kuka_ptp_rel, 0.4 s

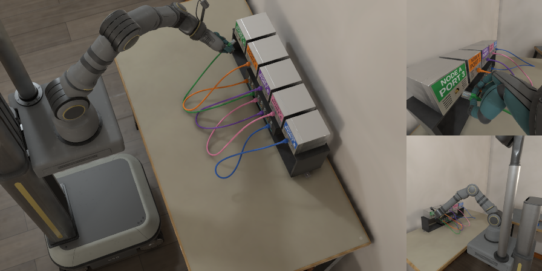R joints -7 40 24 97 87 -61 7, 609 98 944, 75 8 -66, 10 -99 -1, 1, tips 10 29 90, 16 49 93, 5 37 53. Torso joints 547. Base. Camera 129 -837 2351, 18 41 -89, 94 -35 2

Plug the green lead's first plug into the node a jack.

PTP_REL {A1 0.08, A2 4.74, A3 2.93, A4 -13.27, A5 13.77, A6 -7.92, A7 -16.57}
GRIP(0.0)
